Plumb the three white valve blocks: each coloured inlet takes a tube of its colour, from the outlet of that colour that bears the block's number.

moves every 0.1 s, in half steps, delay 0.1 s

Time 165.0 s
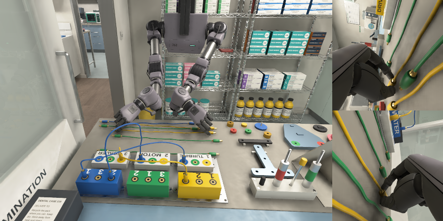C529 R449628441429571496483477404002t513534625i521559626m505544574r489540566l473537559e490587546 L557628436570571490492522597003t513466624i522440625m505456575r489460566l473462559e555590539

Rt502508497i499493497m500500497r500500497l500500498 Lt502496499i500503499m500500499
Lt502493497i499507497m500500497r500500497l500500498
Rt502510498i499490497m500500497r500500497l500500497 Lt502494498
Rt502508498i499491497m500500497r500500497 Lt502492498i499509498m500500497r500500497l500500497
Rt502509498m500500497r500500497l500500498 Lt502494499i499506499m500500497r500500497
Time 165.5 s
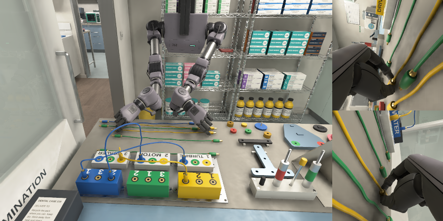C529 R449629441430571496483477404000t513536624i521558626m505544571r489540563l473537557e490588547 L557628436570571489492522597000t513464624i521441625m505456572r489460564l473462558e555591539

Ri499491497m500500497l500500498 Lt502495499i500505499m500500497l500500498
Rm500500497r500501497l500500498 Lt502494498i499505498m500500497r500499498l500499498
R499500502t503510497i499489496m500500497l500501498 Lt502491497i499508497r500499498
R499490502500502494500t504515495i499484494m500500497 L501492502500500506500t503487496i499513495m500500497l500499498
R499476502500502484500m500500497r500501498l500501498 L501478502500500515500t503484495i499516494m500500497r500499498l500499498
